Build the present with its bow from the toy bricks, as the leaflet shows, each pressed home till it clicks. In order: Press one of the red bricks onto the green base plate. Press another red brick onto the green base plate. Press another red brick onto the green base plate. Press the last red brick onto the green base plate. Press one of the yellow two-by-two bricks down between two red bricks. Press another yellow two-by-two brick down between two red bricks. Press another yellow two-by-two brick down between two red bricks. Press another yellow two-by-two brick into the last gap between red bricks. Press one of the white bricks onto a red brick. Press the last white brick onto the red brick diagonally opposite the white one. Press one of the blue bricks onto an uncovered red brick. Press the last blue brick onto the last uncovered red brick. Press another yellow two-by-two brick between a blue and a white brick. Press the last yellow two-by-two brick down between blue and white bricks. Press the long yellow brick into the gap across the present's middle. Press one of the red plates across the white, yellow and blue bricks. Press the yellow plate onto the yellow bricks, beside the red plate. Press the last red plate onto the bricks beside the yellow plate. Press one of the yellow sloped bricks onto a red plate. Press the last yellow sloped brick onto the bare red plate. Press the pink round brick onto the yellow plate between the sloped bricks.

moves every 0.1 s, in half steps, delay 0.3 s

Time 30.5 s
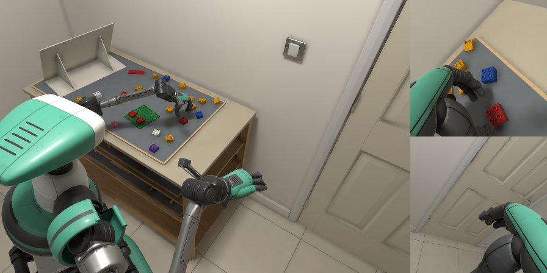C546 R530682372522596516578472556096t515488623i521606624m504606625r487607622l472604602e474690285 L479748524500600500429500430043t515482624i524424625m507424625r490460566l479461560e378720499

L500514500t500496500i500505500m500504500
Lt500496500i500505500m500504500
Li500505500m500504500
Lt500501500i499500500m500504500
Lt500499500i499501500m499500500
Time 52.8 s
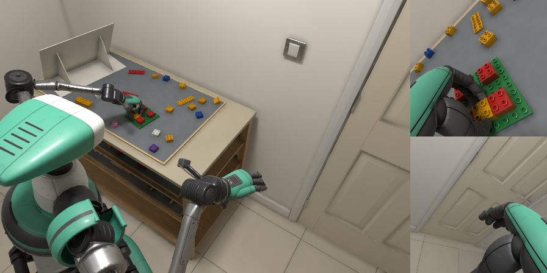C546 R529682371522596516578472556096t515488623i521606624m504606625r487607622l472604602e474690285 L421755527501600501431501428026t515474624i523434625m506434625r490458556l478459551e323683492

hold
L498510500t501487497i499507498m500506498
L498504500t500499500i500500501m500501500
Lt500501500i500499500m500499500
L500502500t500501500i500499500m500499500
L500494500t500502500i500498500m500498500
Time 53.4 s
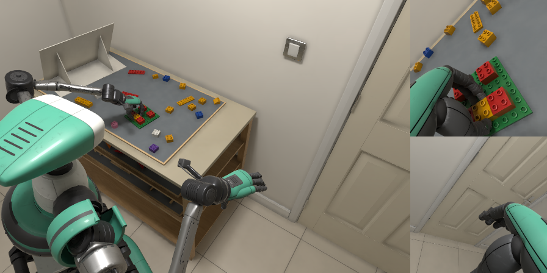C546 R530682371522596516578472556096t515488623i521606624m504606625r487607622l472604602e474690285 L421755527500600500431500428027t514475624i523433626m506433625r490458556l478459551e323683492

L500484498t500502500i500498500m500498500
L500470498t500504500i500495500m500495500r500500503l500500502
L504460496500502500500m500496500r500501503l500501503
L515454487500506500500t501502500r500502507l501502506
L531458477500510500500i500498499m500498500
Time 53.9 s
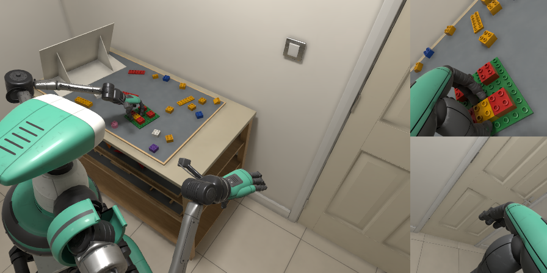C546 R530682372522596516578472556096t515488623i521606624m504606625r487607622l472604602e474690285 L421753527500600500431500428033t514478624i524430626m506430625r490458556l478459551e323683492

L550470462500518500500t501502500i500498499m500498500r500500504l500500503
L566482449500524500500t500502500i500498500m500498500r500500502l500500502
L579490440498526500500r500500502
L585494436498528500500r500500502e569606531
L587498434500530500500l501500501e583596524
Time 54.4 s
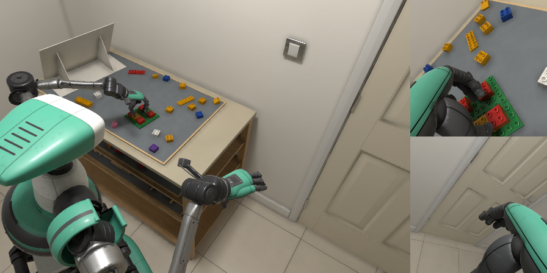C546 R530682372522596516578472556096t515488623i521606624m504606625r487607622l472604602e474690285 L431743519500600500422500437042t515482624i524425625m506425625r490460564l478461558e326690495

L587498432502530500500e591580518
L585498434500528500500
L579500438500526500500
L564504449500522500500
L546508462500518500500
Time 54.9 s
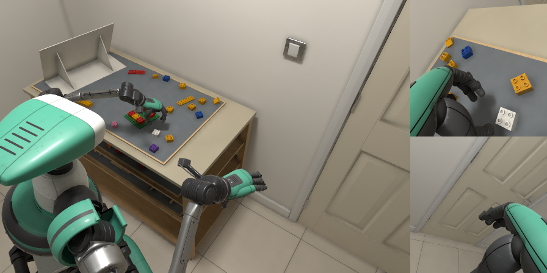C546 R530682372522596516578472556096t515488623i521606624m504606625r487607622l472604602e474690285 L453742503500600500409500459043t515482624i524424626m506424625r490460566l479461559e348714501

L525508479
L512508491500504498500
L504504498
hold
hold
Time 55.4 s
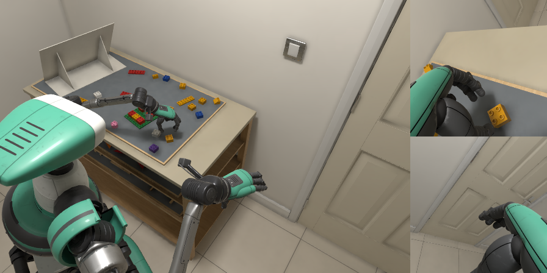C546 R530682372522596516578472556096t515488623i521606624m504606625r487607622l472604602e474690285 L464744494500600500404500471043t515482624i524424626m506424625r490460566l479461559e360720501

hold
L498514500
L498532500
L498546500
L498548500500498500500t500497500i500503500m500502500
L498540498t500495500i500505500m500505500
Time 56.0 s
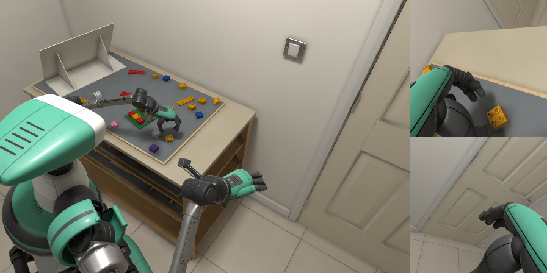C546 R530682372522596516578472556096t515488623i521606624m504606625r487607622l472604602e474690285 L464745494500600500404500472043t515482624i524424626m506424625r490460566l479461559e360720500

L498528500t500495500i500505500
L498514500t500496500i500506500m500505500
Lt500496500i500506500m500505500
Lt500496500i500506500m500505500
Lt500501500i500501500m500505500
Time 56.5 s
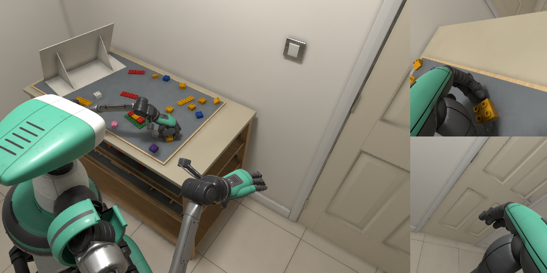C546 R530682372522596516578472556096t515488623i521606624m504606625r487607622l472604602e474690285 L464755494500600500404500471035t515478624i524429626m506428625r490460566l479461559e358723499

Lt500494499i500503499m500502499
L500500500t501483496i499508498m500505498r500500498l500500498
Lt502474492i498512496m500509496r500500497
Lt503474492i498513496m500511496r500500497l501500497
L500498500t503474492i498515496m499512496r500500497
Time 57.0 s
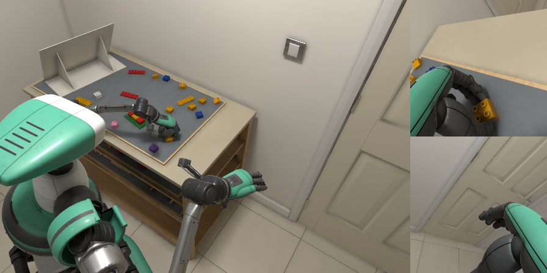C546 R530682372522596516578472556096t515488623i521606624m504606625r487607622l472604602e474690285 L464756494500600500404500471029t515478625i524434626m506434625r490460566l479461559e357723499

L500492500m499512495r500500497l501499498
L500484500r500500497l500500498
L498472502500502500500r500500497l500500498
L494464504500506500500
L485462515500514500500r500499497l500499498
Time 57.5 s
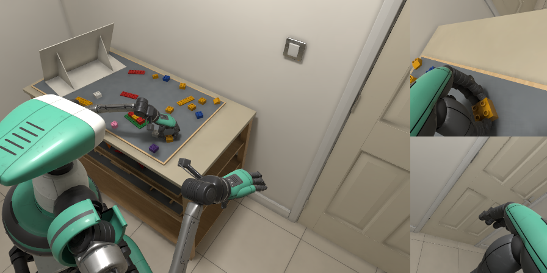C546 R530682372522596516578472556096t515488623i521606624m504606625r487607622l472604602e474690285 L464755494500600500404500471026t515475624i523434626m506434625r490460561l479460555e358723499

L473464527500524500500
L460472544498538500500
L448484554498548500500r500499499l500499499
L439492563500556500500
L435494567500560500500
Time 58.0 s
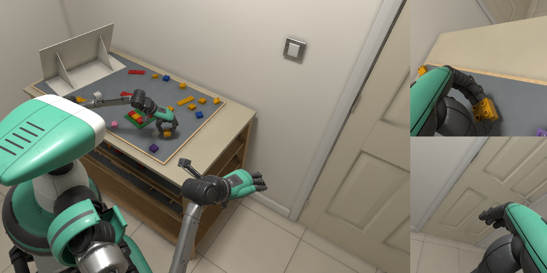C546 R530682372522596516578472556096t515488623i521606624m504606625r487607622l472604602e474690285 L460746498500600500401500484026t515475624i523434626m506434625r490459557l478459552e352717501

L435494567500562500500m500511496r499499499l500499499
L437496565500562500500
L441500561500558500500
L446504554500552500500
L458510542500540500500
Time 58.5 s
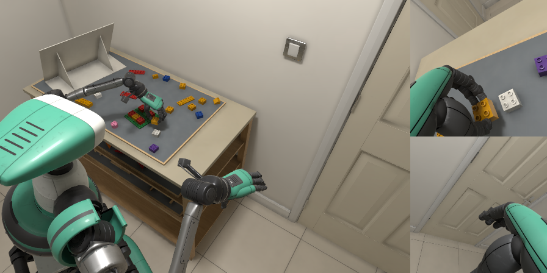C546 R530682372522596516578472556096t515488623i521606624m504606625r487607622l472604602e474690285 L444744515500600500407500536026t515475624i523434626m506434625r490458556l478458551e344712500

L471512527500530502500
L485512515500516502500
L494510506500506502500
L498508502
hold
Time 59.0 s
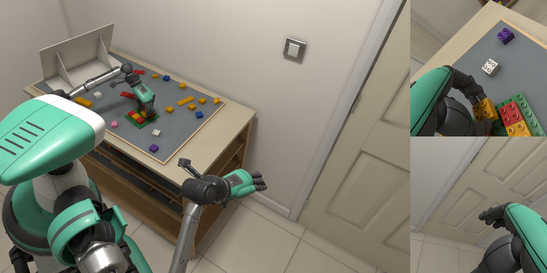C546 R530682372522596516578472556096t515488623i521606624m504606625r487607622l472604602e474690285 L432746526501600500426501567026t515475624i524434626m507434625r489458556l478458551e349713501

hold
hold
L498502500506500496500
L496504502510500492500e474486497
L494504502510498492500
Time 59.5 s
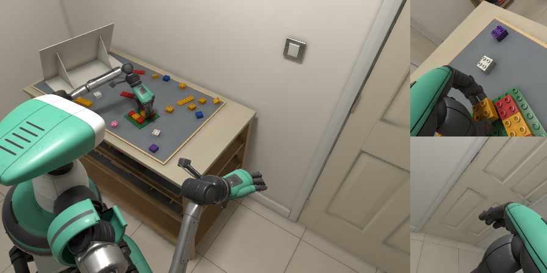C546 R530682372522596516578472556096t515488623i521606624m504606625r487607622l472604602e474690285 L432748527500600500427500568026t515475624i524434626m507434625r489458556l478458551e349714501

L496504500506498494500
L498508498
L500508500502500498500
L500506500
L498504498498500500500
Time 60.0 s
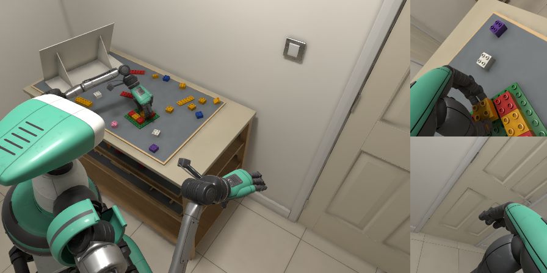C546 R530682372522596516578472556096t515488623i521606624m504606625r487607622l472604602e474690285 L431749527505600506426500568026t515475624i524434626m507434625r489458556l478458551e344711500

L500504500492500506500
L502506502487500513500
L504504504t504474491r500499500
L502502502496500504500
hold
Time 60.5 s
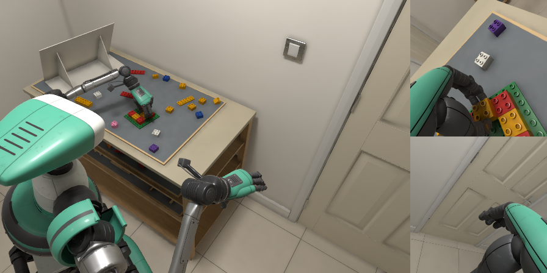C546 R529682372523596516578472556096t515488623i521606624m504606625r487607622l472604602e474690285 L431751527502600501426500568026t515475624i524434626m507434625r489458556l478458551e347713501

hold
L500504500498502500500
L500510500496502500500
L500512500
L500510500
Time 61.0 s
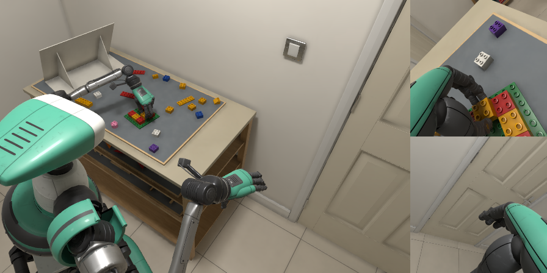C546 R530682372522596516578472556096t515488623i521606624m504606625r487607622l472604602e474690285 L432751528500600499427501568026t516475624i524434626m507434625r490457556l478458551e349714501

L500508500
L500510500
L500510500
L500512500
L500516500
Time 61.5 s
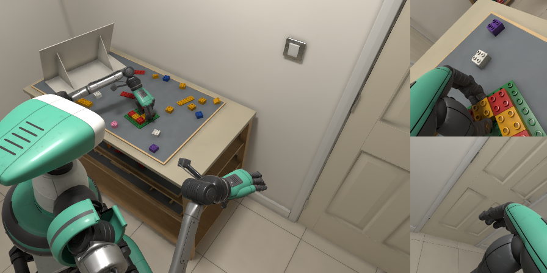C546 R530682372522596516578472556096t515488623i521606624m504606625r487607622l472604602e474690285 L432754528500600498427501568026t516475624i524434626m507434625r490457556l478458551e349715501

L500518500
L500516500
hold
hold
hold
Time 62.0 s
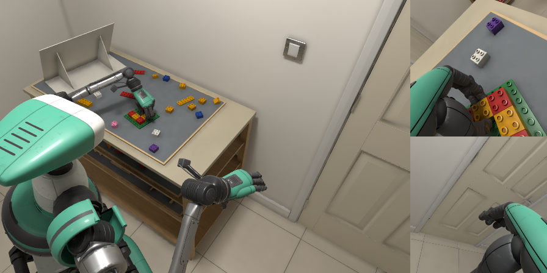C546 R529682371522596516578472556096t515488623i521606624m504606625r487607622l472604602e474690285 L432755527500600498427502568026t516475624i524434626m507434625r490457556l478458551e349715501

L500508500t502487497i499507498m499506498
L500502500t499500500i500500501m500501500
L500502500t500501500i500499500m500499500
L498500500t500501500i500498500m500498500
L498494500t500501500m500498500
L500484500t500502500i500497500m500497500
L502468500t500504500i500493499m500495500r500502503l501502502
L506456504500498500500t500503500i500494499r500503504l500501502
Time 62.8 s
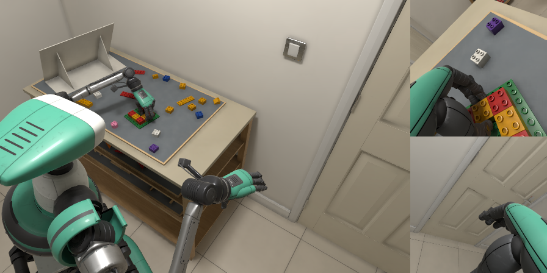C546 R530682372522596516578472556096t515488623i521606624m504606625r487607622l472604602e474690285 L432755527500600498427501568031t515477624i524432626m506432625r490457556l478458551e349715501

L519454511500494500500t500501500r500502507l500501504
L537458520500490500500t500502500i500498500m500497500l500501503
L558470534502486500500r500501503l501502504
L576480545502480500500r500500502l501501503
L586490550502478500500r500500502l501501503
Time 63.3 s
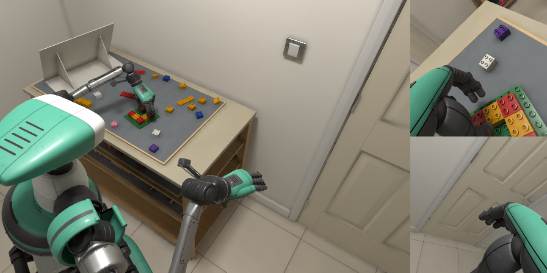C546 R529682372523596516578472556096t515488623i521606624m504606625r487607622l472604602e474690285 L434746529500600498425501566040t515481624i524425625m507426625r490460562l478459554e354714502

L586496550504478500500
L574500543504480500500r500500501l500500502
L556504534504484500500r500500501
L533508521
L514508509502496500500
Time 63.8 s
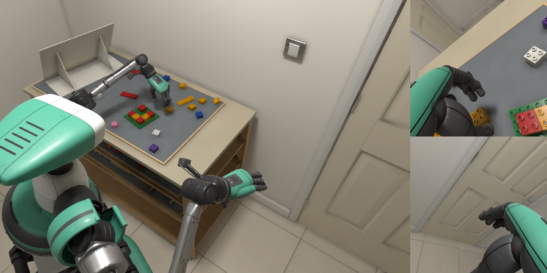C546 R530682372522596516578472556096t515488623i521606624m504606625r487607622l472604602e474690285 L455742541500600499414501552043t515482624i524425625m507424625r490460565l479461559e378710502

L504506504
hold
hold
hold
L500510500
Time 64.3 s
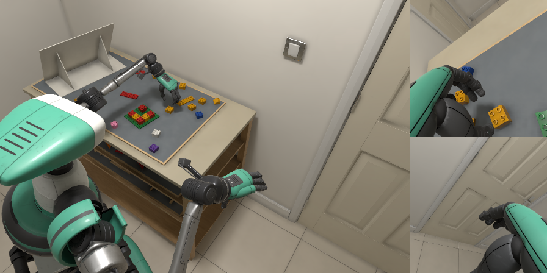C546 R530682372522596516578472556096t515488623i521606624m504606625r487607622l472604602e474690285 L461743545500600500411500547043t515482624i524425625m507424625r490460566l478461560e384709501

L498520502
L498534502
L500540502
L500542500
L500536500t500498500i500503500m500502500
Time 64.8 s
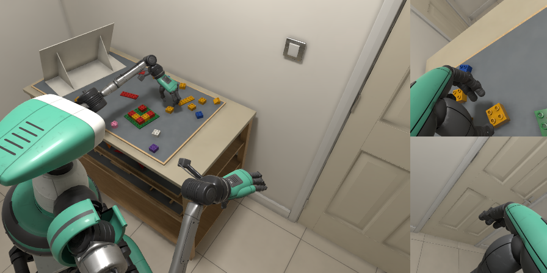C546 R530682372522596516578472556096t515488623i521606624m504606625r487607622l472604602e474690285 L461746545500600500411500547043t515482624i524425625m507424625r490460566l478461560e384709501

L500526500t500495500i500505500m500505500
L498516500i500505500
L498508500t500496500i500505500m500505500
Lt500496500i500505500m500505500
Li500505500m500505500
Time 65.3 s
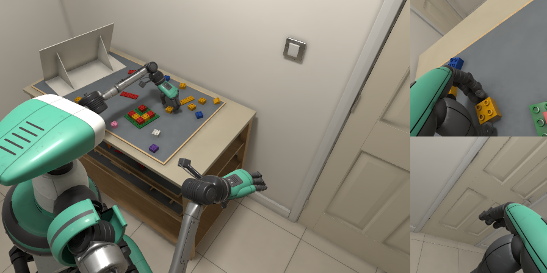C546 R530682372522596516578472556096t515488623i521606624m504606625r487607622l472604602e474690285 L461756545500600500412500547036t515479624i524428625m507428625r490460566l478461560e384713500

Lt500501500i500501500m500505500
Lt500495499i500502499m500502499
Lt501484496i499506498m499505497r500500497l501500498
Lt502475493i498511497m499508496
Lt502475492i498512496m499511496r500500497l501499497
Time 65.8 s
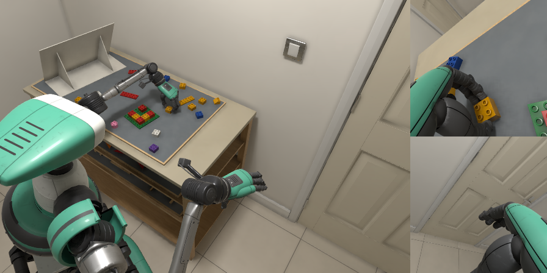C546 R530682372522596516578472556096t515488623i521606624m504606625r487607622l472604602e474690285 L461756545500600500411500547029t515478624i524433625m507434625r490460566l478461560e384713500

L500498500i499513496r500500497
L500492500r500500497l501500498
L500484500r500500497l500500498
L498472498r500500497l500500498e490488506
L492464498e484486509
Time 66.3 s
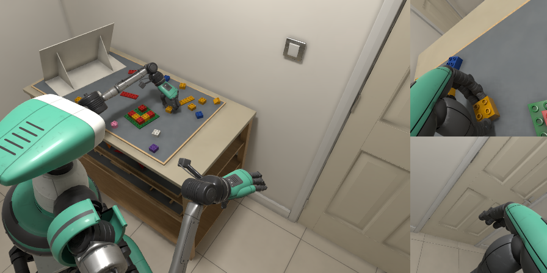C546 R530682372522596516578472556096t515488623i521606624m504606625r487607622l472604602e474690285 L461756545500600500411500547026t515474624i524434625m506433625r490460562l479460556e384713500

L476462497500504500500r500499497l500499498
L458462494500510500500
L433472489500514500500
L415484486498516500500r500499499l500499498
L403490486498518500500
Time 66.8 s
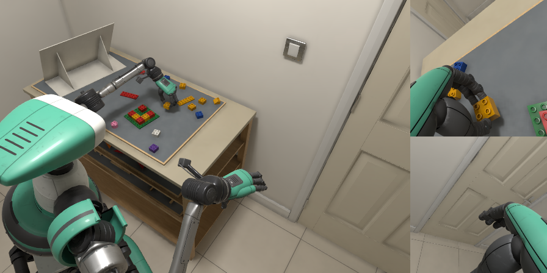C546 R530682372522596516578472556096t515488623i521606624m504606625r487607622l472604602e474690285 L456747545500600500413500549026t515474624i524434625m506433625r490459558l478459553e379711502

L399494486498520500500
L403498484500520500500r500498499
L413502486500520500500
L431508489498516500500
L452512494498510500500
